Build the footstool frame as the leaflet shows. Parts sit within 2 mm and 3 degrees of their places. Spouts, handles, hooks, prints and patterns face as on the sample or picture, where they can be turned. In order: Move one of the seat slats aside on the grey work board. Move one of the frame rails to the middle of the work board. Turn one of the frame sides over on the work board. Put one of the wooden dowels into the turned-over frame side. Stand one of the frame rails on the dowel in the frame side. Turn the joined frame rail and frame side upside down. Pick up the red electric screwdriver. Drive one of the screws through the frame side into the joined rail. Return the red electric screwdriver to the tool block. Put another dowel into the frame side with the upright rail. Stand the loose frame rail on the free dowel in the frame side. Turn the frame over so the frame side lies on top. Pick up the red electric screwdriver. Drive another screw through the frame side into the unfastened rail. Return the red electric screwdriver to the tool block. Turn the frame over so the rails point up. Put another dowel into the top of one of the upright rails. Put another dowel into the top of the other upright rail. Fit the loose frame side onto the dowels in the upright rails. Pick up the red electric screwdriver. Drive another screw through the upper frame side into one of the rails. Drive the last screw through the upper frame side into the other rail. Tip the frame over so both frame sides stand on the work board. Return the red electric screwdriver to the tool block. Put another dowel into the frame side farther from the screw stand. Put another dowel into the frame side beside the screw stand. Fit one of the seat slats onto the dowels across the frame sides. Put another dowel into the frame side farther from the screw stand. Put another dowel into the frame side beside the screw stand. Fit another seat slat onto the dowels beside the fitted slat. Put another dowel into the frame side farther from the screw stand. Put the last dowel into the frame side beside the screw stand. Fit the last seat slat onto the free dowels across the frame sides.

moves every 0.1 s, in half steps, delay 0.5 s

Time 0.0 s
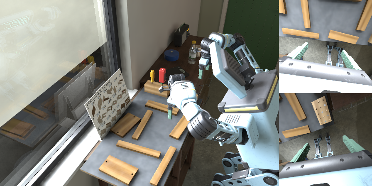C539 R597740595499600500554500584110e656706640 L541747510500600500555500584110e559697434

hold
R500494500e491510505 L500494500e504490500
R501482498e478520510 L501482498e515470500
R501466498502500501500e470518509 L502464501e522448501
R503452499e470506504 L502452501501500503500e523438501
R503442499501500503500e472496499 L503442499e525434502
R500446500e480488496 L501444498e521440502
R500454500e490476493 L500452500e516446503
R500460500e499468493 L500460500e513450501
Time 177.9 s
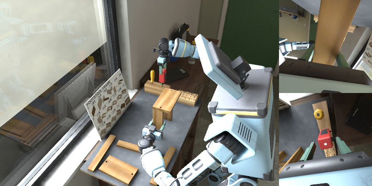C539 R532758631499600501544499590068e606720618 L519780525543499590410500543064e531773407

hold
R500500500500500500460
R500500500500500500460
R500500500500500500460
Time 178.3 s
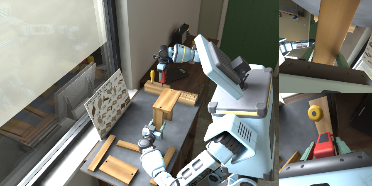C539 R532771632500600501544499590068e608726619 L519780525543499590410500543064e530773407

R500500500500500500460
R500500500500500500490
R500500500500500500490
R500500500500500500490
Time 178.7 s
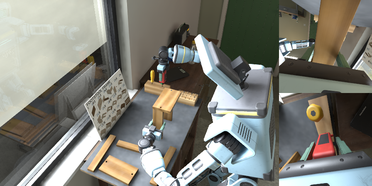C539 R532772632499600501544499590062e608726619 L519780525543499590410500543064e530773407

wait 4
R500488500
R500474500
R500448500
R500432500
R500420500
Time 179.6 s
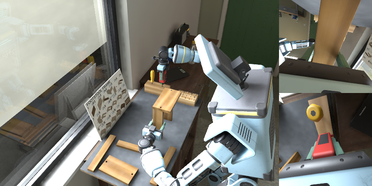C539 R532772632500600501544499590042e608726619 L519780525543499590410500543064e530773407

R505422498
R524442489
R550464476e553488523
R574482465e580486533
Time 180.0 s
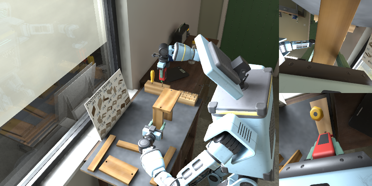C539 R532764632499600501544499590042e607724619 L519780525543499590410500543064e530773407

R592488455e595492533
R599496447e599502528
R601500448497500501500
R601504448
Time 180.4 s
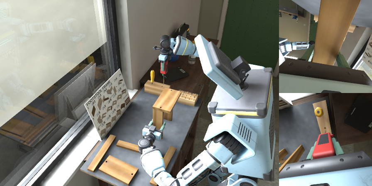C539 R535750630499600502544499590042e608718619 L519780525543499590410500543064e531773407

R601504448
R599508449
R596514450
R585522454
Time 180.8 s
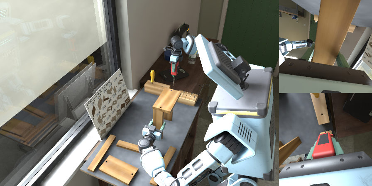C539 R554748620499600502544499590042e626716625 L519780525543499590410500543064e531773407

R568528464
R540530478
R519524491
R505514498
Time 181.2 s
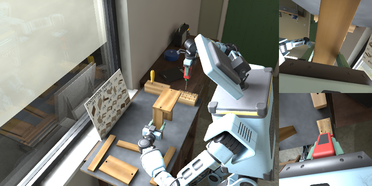C539 R576750609498600502544499590042e646718628 L519780525543499590410500543064e531773407

hold
hold
hold
hold
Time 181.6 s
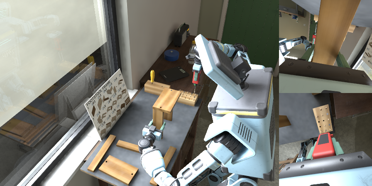C539 R588755603498600501544500590042e660719627 L520780525543499590410500543064e531773407

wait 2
R503508499
R505518498
R503518497
R500514500
R499510502
R502510501
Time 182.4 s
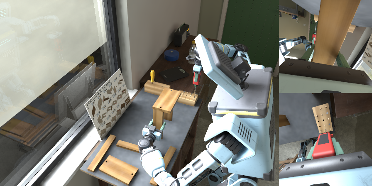C539 R588757603498600501544500590042e661719626 L520780525543499590410500543064e531773407

hold
R500504500
hold
hold
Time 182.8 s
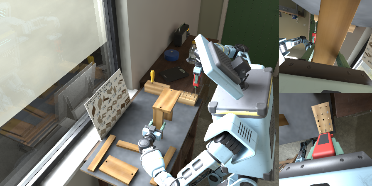C539 R589760602498600501544500590042e662719626 L520780525543499590410500543064e531773407

hold
hold
hold
hold
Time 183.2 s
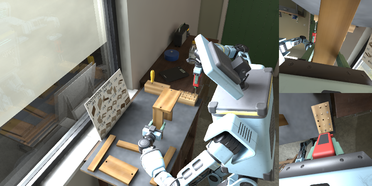C539 R589760602498600501544500590042e662720626 L520780525543499590410500543064e531773407

hold
R499502502
hold
hold
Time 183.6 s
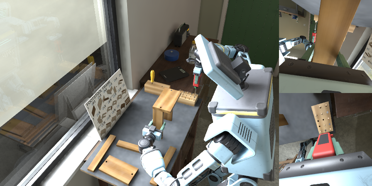C539 R589760602498600501544500590042e662720626 L520780525543499590410500543064e531773407

R500490500
R500476500
R500450500
R500428500
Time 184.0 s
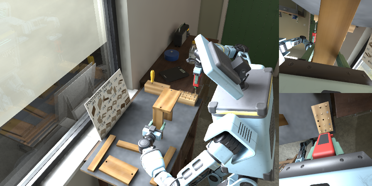C539 R589760603498600501544500590042e662720626 L520780525543499590410500543064e531773407

R498408499e474476504
R495398496e465468505
R491404492
R486418487e457468503
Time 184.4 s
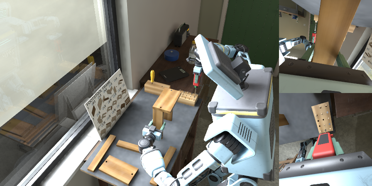C539 R589758603498600501544500590042e662719626 L520780525543499590410500543064e531773407

R484420482e464444497
R476414470e462422492
R466410459e453414484 Le500498500
R455414448e442420479
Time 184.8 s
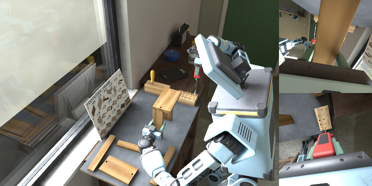C539 R589740602498600501544500590042e657714627 L520780525543499590410500543064e531773407

R448422438e434422471
R444434432e438420462
R440444428e433430458
R437450425e426442455
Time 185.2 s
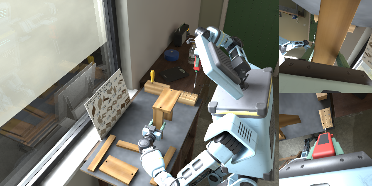C539 R585721598498600501544500590042e648703626 L520780525543499590410500543064e531773407

R434458421e424450449
R432466420e424454443
R433472418
R433476418
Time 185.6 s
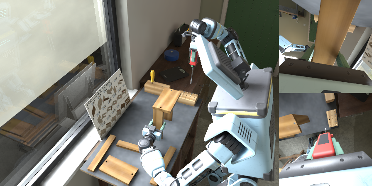C539 R575704585499600501544500590042e634685620 L520780525543499590410500543064e530773407

R431480418
R429482417e433474423
R430482415e436480417
R430484415e436486411
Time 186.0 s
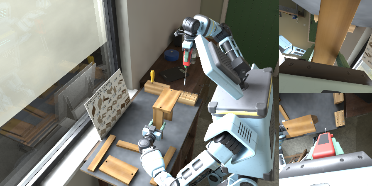C539 R560695567499600501544500590042e617673608 L520780525543499590410500543064e530773407

R429490417498500499500e442492407
R429496417e444496399
R434504421499500502500e450504404
R443516430
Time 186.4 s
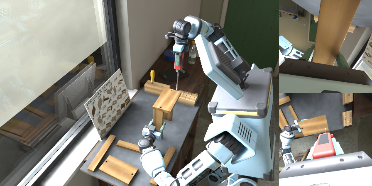C539 R546690549499600501544500590042e601667593 L520780525543499590410500543064e530773407

R457524449
R475526472
R489522491
R498510499
